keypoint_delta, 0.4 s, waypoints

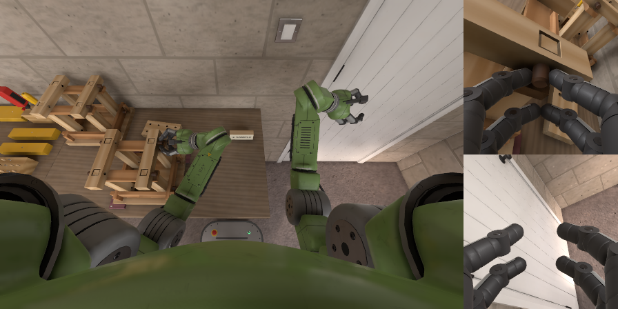R 441 466 417, 88 43 22, -3 50 -87, 30, tips 18 -23 147, 18 23 146, -18 23 147, -18 -23 146. L -267 586 351, -87 43 22, -3 -50 86, 13, tips 18 14 146, 18 -15 146, -18 -7 144, -18 8 144. Base. Head 0 63. Camera 815, 0 89 45, 100 0 0

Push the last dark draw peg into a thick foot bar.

R500500500499498504499502497t500500501i500500500m500500500r500501500 L499500500500491518501511484t500511500i500489500m500487501r500512501
